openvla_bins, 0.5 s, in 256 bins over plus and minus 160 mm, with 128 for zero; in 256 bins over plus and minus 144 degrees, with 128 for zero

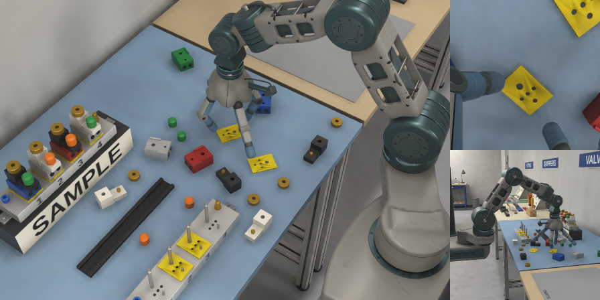R 12 -70 1491, 1 64 77, -93 29 -23, 64, tips 0 -41 157, 124 0 138, 0 42 157, -124 0 138. Base. Camera 1149, 0 -64 -77

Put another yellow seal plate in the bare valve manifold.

128 137 139 128 128 128 102 128 128 128 128 128 128 128 128 128 128 128 128 128 128 128
